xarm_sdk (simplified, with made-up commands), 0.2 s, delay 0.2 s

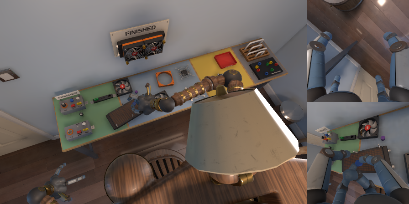R 516 157 991, 44 54 -72, -45 -55 -70, 0, tips 0 -45 179, 17 1 179, 0 -26 113, -18 1 179. L 168 680 733, 18 -17 -97, -98 -6 -17, 195, tips 0 110 179, 110 0 179, 0 -110 179, -110 0 179. Base. Camera 75 211 2048, 37 -15 -92, -23 -97 7
right.set_servo_cartesian([516.1, 157.4, 991.1, -135.7, -0.1, -39.3])
right.set_gripper_position(0)
right.move_thumb(0.0, -44.8, 179.0)
right.move_index(17.2, 0.6, 178.7)
right.move_middle(0.0, -25.6, 113.1)
right.move_ring(-17.7, 0.8, 179.3)
left.set_servo_cartesian([167.8, 680.1, 732.6, -170.1, -10.2, -88.3])
left.set_gripper_position(850)
left.move_thumb(0.0, 109.7, 178.8)
left.move_index(109.8, 0.0, 178.8)
left.move_middle(0.0, -109.8, 178.8)
left.move_ring(-109.8, 0.0, 178.8)
base.move(0.0, 0.0, 0.0)

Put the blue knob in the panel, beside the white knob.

right.set_servo_cartesian([501.9, 256.7, 992.6, -135.5, 0.0, -38.6])
right.move_thumb(0.0, -45.0, 179.1)
right.move_index(10.8, 0.0, 176.0)
right.move_middle(0.0, -25.7, 113.1)
right.move_ring(-10.5, 1.1, 175.5)
left.set_servo_cartesian([167.7, 680.0, 732.9, -170.0, -10.2, -88.3])
base.move(0.1, 0.0, 0.0)
